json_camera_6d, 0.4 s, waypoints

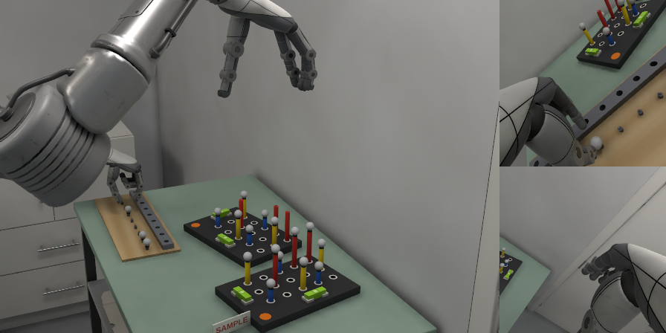R 17 -121 960, 0 93 35, 92 -14 37, 104, tips 9 -10 133, 25 112 135, 7 113 135, -11 113 131. L -338 86 1826, 1 94 35, -97 9 -23, 14, tips 15 -29 134, 16 -73 135, 7 -46 80, -11 -43 71. Base. Camera 792, 0 -93 -36
{"right": {"position": [0.017, -0.121, 0.960], "rotation": [-0.399, -0.326, 0.857, 0.917, -0.141, 0.373], "gripper": 0.104, "thumb": [0.009, -0.010, 0.133], "index": [0.025, 0.112, 0.135], "middle": [0.007, 0.113, 0.135], "ring": [-0.011, 0.113, 0.131]}, "left": {"position": [-0.338, 0.086, 1.826], "rotation": [0.251, 0.340, -0.906, -0.968, 0.094, -0.233], "gripper": 0.014, "thumb": [0.015, -0.029, 0.134], "index": [0.016, -0.073, 0.135], "middle": [0.007, -0.046, 0.080], "ring": [-0.011, -0.043, 0.071]}, "base": [0.000, 0.000, 0.000]}

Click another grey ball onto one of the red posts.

{"right": {"position": [0.018, -0.121, 0.961], "rotation": [-0.399, -0.326, 0.857, 0.917, -0.141, 0.373], "gripper": 0.104, "thumb": [0.009, -0.010, 0.133], "index": [0.025, 0.112, 0.135], "middle": [0.007, 0.113, 0.135], "ring": [-0.011, 0.113, 0.131]}, "left": {"position": [-0.338, 0.110, 1.835], "rotation": [0.248, 0.340, -0.907, -0.969, 0.092, -0.230], "gripper": 0.014, "thumb": [0.016, -0.030, 0.134], "index": [0.016, -0.072, 0.135], "middle": [0.007, -0.047, 0.080], "ring": [-0.011, -0.043, 0.071]}, "base": [0.000, 0.000, -0.001]}
